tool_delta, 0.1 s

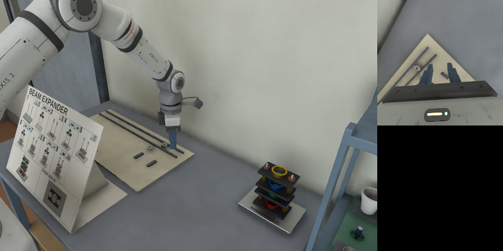R -54 542 814, 0 100 -1, 13 -1 -99, 36. Base. Camera 629, 0 51 86, 100 0 0

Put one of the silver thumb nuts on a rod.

R462464514501500483500 B500500500
